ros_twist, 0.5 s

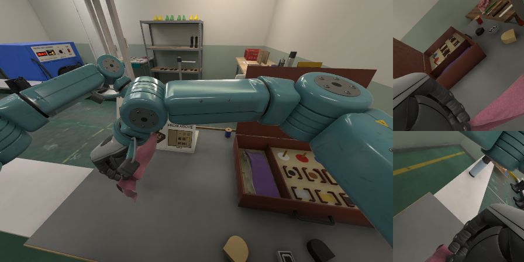R 355 185 201, 0 0 -100, 14 99 0, 1, tips 15 41 123, 21 57 124, 4 57 125. L 552 157 201, 0 1 -100, 11 99 1, 0, tips 16 -43 122, 21 -56 125, 4 -54 123. Base. Head 0 37. Camera 161 0 489, 80 0 -60, 0 -100 0

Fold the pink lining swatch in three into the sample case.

right_twist: {linear: {x: -0.005, y: -0.033, z: -0.038}, angular: {x: 0.00, y: 0.00, z: 0.00}}
right_gripper: {position: 0.000}
right_thumb: {thumb_x: 0.000, thumb_y: 0.000, thumb_z: 0.000}
right_index: {index_x: 0.000, index_y: 0.000, index_z: 0.000}
right_middle: {middle_x: 0.000, middle_y: 0.000, middle_z: 0.000}
left_twist: {linear: {x: -0.007, y: -0.033, z: -0.037}, angular: {x: 0.00, y: 0.00, z: 0.00}}
left_gripper: {position: 0.000}
left_thumb: {thumb_x: 0.000, thumb_y: 0.000, thumb_z: 0.000}
left_index: {index_x: 0.000, index_y: 0.000, index_z: 0.000}
left_middle: {middle_x: 0.000, middle_y: 0.000, middle_z: 0.000}
cmd_vel: {linear: {x: 0.000, y: 0.000}, angular: {z: 0.000}}
head: {pan: 0.00, tilt: 0.00}
